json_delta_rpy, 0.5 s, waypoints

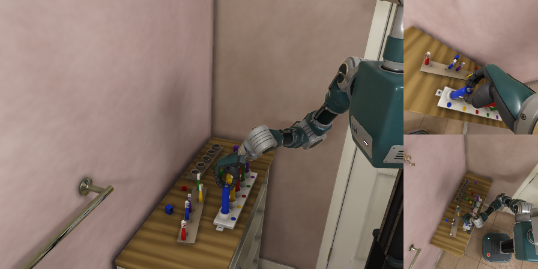R 426 -165 1015, 0 0 -100, 87 -50 0, 20, tips 15 29 124, 24 63 125, 6 65 125, -10 43 56, -22 42 51. Base. Camera 489 792 1703, 2 -89 -46, -100 -3 1

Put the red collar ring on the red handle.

{"arm": {"position": {"x": 33.8, "y": -35.4, "z": 45.1}, "rotation": {"roll": 0.1, "pitch": 0.0, "yaw": -4.0}, "grip": 0.37, "thumb": {"thumb_x": 0.0, "thumb_y": -7.3, "thumb_z": 0.0}, "index": {"index_x": 0.0, "index_y": 9.1, "index_z": 0.0}, "middle": {"middle_x": 0.0, "middle_y": 6.7, "middle_z": 0.0}, "ring": {"ring_x": 0.1, "ring_y": -2.1, "ring_z": 6.2}, "little": {"little_x": 0.9, "little_y": -2.0, "little_z": 5.0}}, "base": {"forward": 0.0, "left": -0.1, "turn_left": 0.0}}
